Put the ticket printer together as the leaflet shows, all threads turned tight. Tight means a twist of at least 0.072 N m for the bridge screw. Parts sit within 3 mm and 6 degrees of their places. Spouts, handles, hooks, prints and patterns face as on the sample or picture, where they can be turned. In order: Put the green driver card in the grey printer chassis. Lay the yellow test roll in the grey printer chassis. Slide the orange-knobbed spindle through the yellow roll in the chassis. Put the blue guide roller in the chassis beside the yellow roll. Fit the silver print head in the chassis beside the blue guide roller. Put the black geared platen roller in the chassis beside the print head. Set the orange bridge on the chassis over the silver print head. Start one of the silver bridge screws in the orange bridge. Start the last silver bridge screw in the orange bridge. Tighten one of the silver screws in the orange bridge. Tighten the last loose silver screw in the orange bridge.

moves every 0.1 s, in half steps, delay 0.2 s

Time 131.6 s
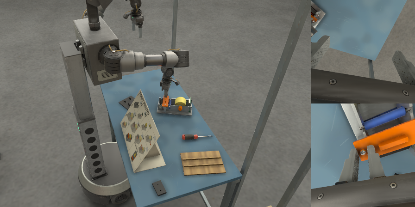C540 R521796628500600500494500400017e536689582 L469697677500600500458500591110e435617729

R500500500500368500500e500502500
R502500499500366500500
R499500498501368502500e502504495
R500498500501368502500
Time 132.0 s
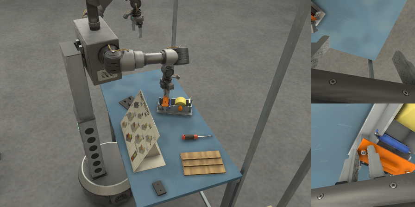C540 R521796628500600499574499432017e536687583 L469697677500600500458500591110e435617729

R499500498500368500500e501508493
R500500500502366499500
R500500500500368500500e501506497
R500502500500366500500
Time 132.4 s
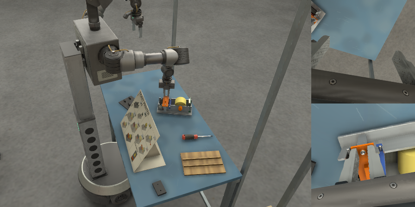C540 R521795628500600500599500513017e536687582 L469697677500600500458500591110e435617729

R498500501500366500500e501502497
R500500500500372500500e500496500
R500502500500384500500
R499504498500406500500
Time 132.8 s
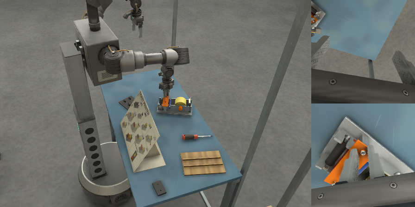C540 R521795628500600500555500584017e536687583 L469697677500600500458500591110e434617729

R500500500500446500500
hold
hold
R500500500500500500500
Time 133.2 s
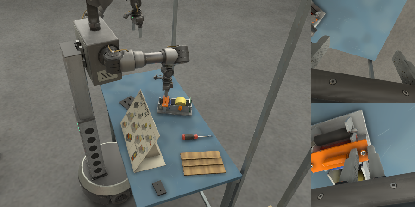C540 R521796628500600500515500599017e536686584 L469697677500600500458500591110e434618729

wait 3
R498502501
R498504501
R500506500
R500506500
R500500500
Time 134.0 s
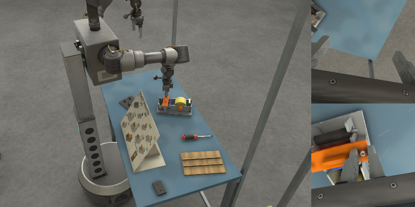C540 R521796628500600500515500599017e536686584 L469697677500600500458500591110e434618729

hold
hold
hold
hold
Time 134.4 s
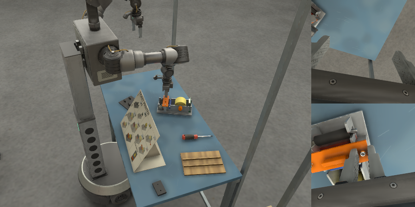C540 R521796628500600500515500599017e535686584 L469697677500600500458500591110e434618729

hold
R501498497
R501496497500500500483
hold
hold
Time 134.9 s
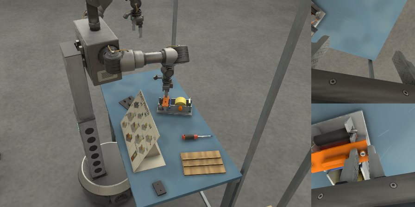C540 R521796628500600500515500599017e536686584 L469697677500600500458500591110e434618729

R499498498
hold
hold
R499498498500506500500
R499498498500536500500
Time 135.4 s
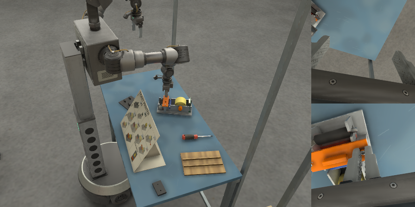C540 R521796628500600500515500599008e536685584 L469697677500600500458500591110e434618729

R499498498500574500500
R499498498500606500500
R499498498500624500500
R499498498500630500500
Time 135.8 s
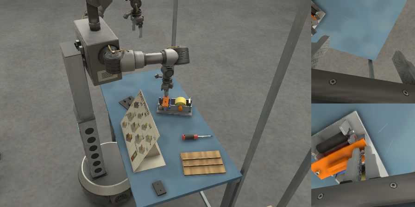C540 R521796628500600500553500585008e536688582 L469697677500600500458500591110e434618729

R499498498500632500500
R499498498500634500500
R499498498500636500500e501522484
R500498500500634500500
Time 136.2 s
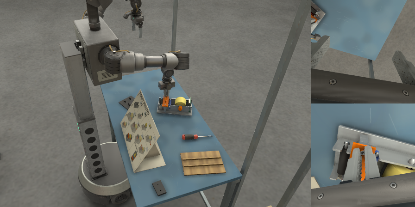C540 R521796627500600500599500515008e536694578 L469697677500600500458500591110e434618729

R500498500500634500500
R500498500500632500500
R500498500500632500500
R500498500500634500500e500510491
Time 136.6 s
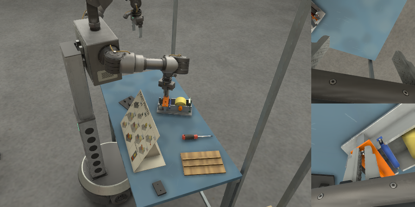C540 R521796628500600500575500433008e536699576 L469697677500600500458500591110e434618729

R499498498500630500500e501498497
R499498498500602500500
R499498498500570500500
R501498497500550500500
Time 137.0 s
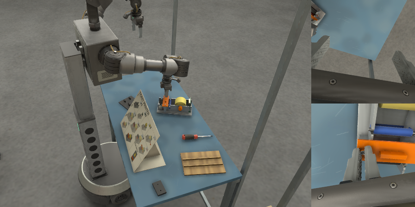C540 R521796628500600500503500400008e536701575 L469697677500600500458500591110e434617729

R501498497500544500500e502494499
R501498497500544500500e503484505
R501498497500550500500
R501498497500576500500
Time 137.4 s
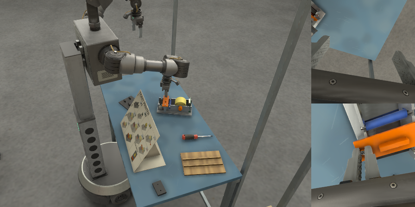C540 R521796628500600500471500404008e536701575 L469697677500600500458500591110e434618729

R501498497500606500500e500498500
R501498497500626500500
R501498497500634500500e500500500
R501498497500634500500e501496502
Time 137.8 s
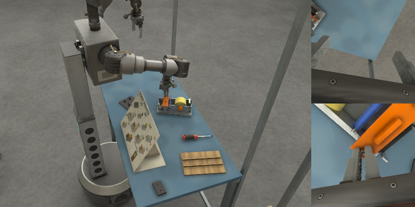C540 R521796628500600501421500439008e536701575 L469697677500600500458500591110e434617729

R499498498498634501500
R499498498498634501500e501490506
R499498498500632500500
R499498498500622500500
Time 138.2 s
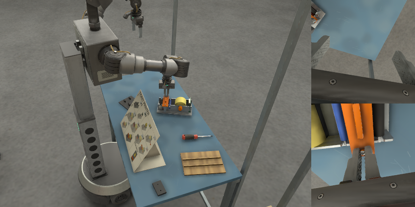C540 R521796628500600500403500522008e536702575 L469697677500600500458500591110e434618729

R499498498500606500500e498514492
R499498498500566500500
hold
hold
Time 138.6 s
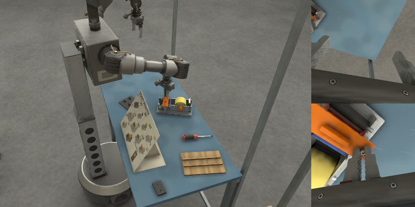C540 R521796628500600500439500579008e536703574 L469697677500600500458500591110e434617729

hold
R499498498500500500510
R499498498500500500509
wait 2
R499498498500494500500
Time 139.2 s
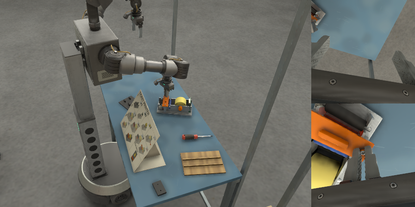C540 R521796628500600500441500581016e536703574 L469697677500600500458500591110e434618729

R500498500500466500500
R500496500500432500500
R498496501500402500500
R498498501500386500500e504472512
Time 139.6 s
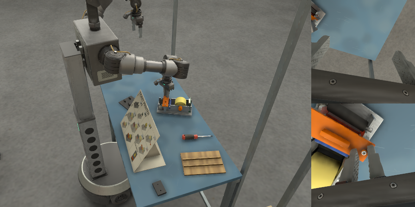C540 R521795627501600500431500572017e536702574 L469697677500600500458500591110e434618729

R500500500500378500500
R500500500500378500500
R500500500500376500500
R500500500500376500500
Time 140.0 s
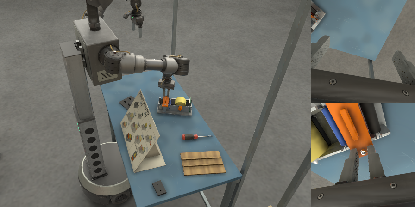C540 R521795627500600500400500506017e536697576 L469697677500600500458500591110e434618729

R500498500500376500500e500470518
R500498500500378500500
R500498500500378500500
R498500501500378500500
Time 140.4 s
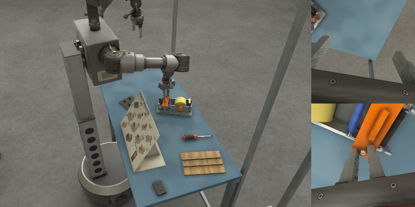C540 R521795627500600500427500431017e537692579 L469697676500600500458500591110e434618729

R500500500500376500500e497474517
R500500500500376500500
R500500500500376500500e499488507
R500500500502376499500
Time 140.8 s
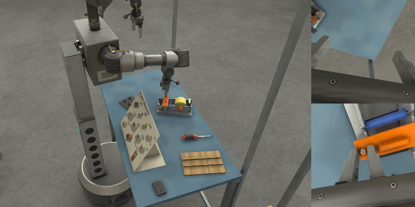C540 R521795627500600500500500400017e536688582 L469697677500600500458500591110e435617729

R499500498502376499500e501502497
R499498498500376500500
R500500500500376500500e500508496
R500500500500376500500
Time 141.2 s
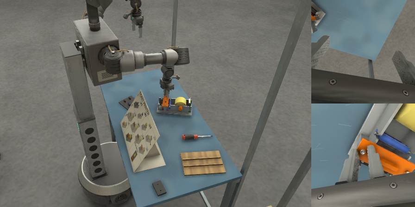C540 R521795627500600500573500431017e536687582 L469697677500600500458500591110e434617729

R500500500500376500500e502502495
R500500500500376500500e500500500
R500500500500378500500e501502497
R500498500500376500500e500498500
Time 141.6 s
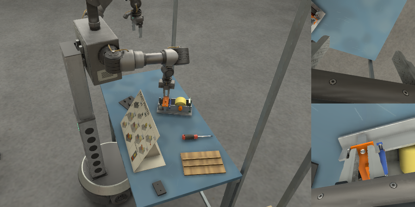C540 R521795627500600500600500506017e536687582 L469697677500600500458500591110e434618729

R499502498500376500500
R500500500500378500500e500500500
R500502500500388500500
R500502500501404502483
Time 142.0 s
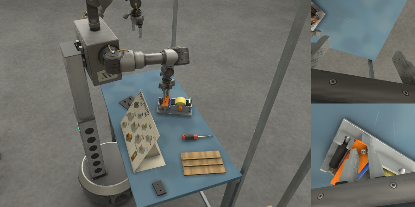C540 R521795627500600500565500576017e536687583 L469697676500600500458500591110e434618729

R500500500500438500500
R500500500
R499500498500494500500
R499500498500506500500
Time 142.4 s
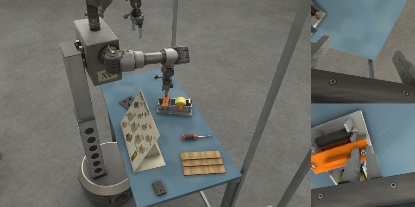C540 R521795628500600500515500599008e536686584 L469697677500600500458500591110e434618729

R499500498500534500500
R499500498500568500500
R499500498500598500500
R499500498500616500500
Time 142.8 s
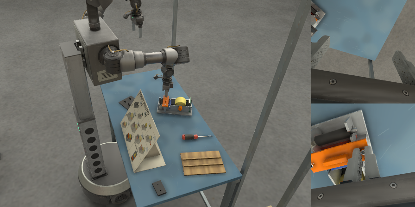C540 R521795628500600500527500596008e536687583 L469697677500600500458500591110e434618729

R499500498500622500500
R499500498500624500500
R499500498500624500500
R499500498500618500500
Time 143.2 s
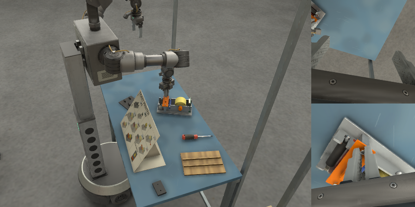C540 R521796628500600500585500552008e536692579 L469697677500600500458500591110e434618729

R499500498500594500500
R499500498500564500500
R499500498500546500500
R499500498500542500500
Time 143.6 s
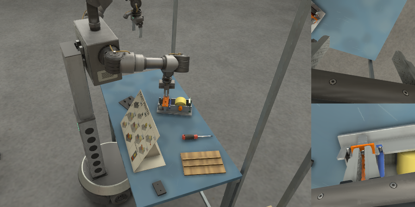C540 R521796628500600500599500485008e536697577 L469697677500600500458500591110e434618729

R499500498500540500500e500500500
R499500498500544500500
R499500498498570501500
R499500498499600503500
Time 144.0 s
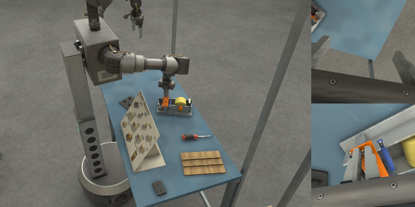C540 R521796628500600500591500458008e536698576 L469697677500600500458500591110e434618729

R499500498501618502500
R499500498500622500500e500506496
R499500498500624500500
R499500498500624500500e500500500
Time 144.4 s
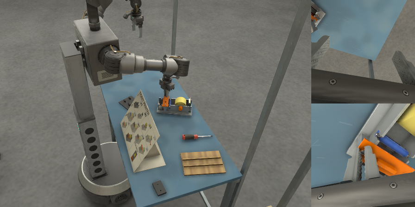C540 R521796628500600500547500412008e536701575 L469697677500600500458500591110e434618729

R499500498500624500500e500498500
R499500498500624500500
R499500498498624501500e500498500
R499500498498624501500e501496502
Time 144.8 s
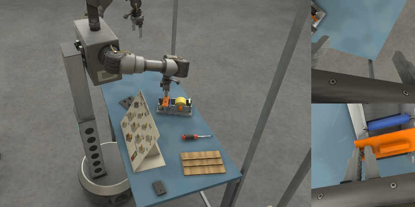C540 R521796628500600500468500405008e536701575 L469697677500600500458500591110e434618729

R499500498498624501500e501496502
R499500498500624500500e501496502
R499500498500624500500
R499500498501624502500e500498500
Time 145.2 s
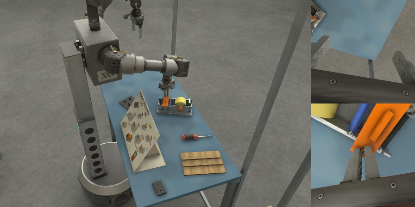C540 R521796628500600500409500458008e536701575 L469697677500600500458500591110e434618729

R499500498501624502500e500498500
R499500498499620503500
R499500498498612501500
R499500498498596501500
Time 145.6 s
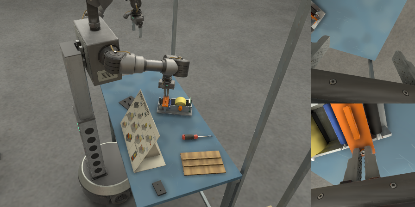C540 R521796628500600501407500537008e536701575 L469697677500600500458500591110e434617729

R499498498500562500500
hold
hold
hold
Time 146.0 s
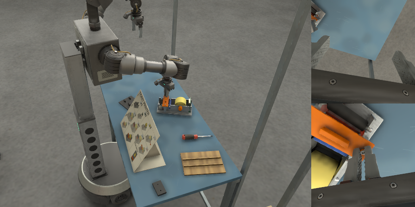C540 R521796628500600500440500580008e535704574 L469697677500600500458500591110e434618729

R499498498500500500510
hold
hold
hold
R500500500500492500500
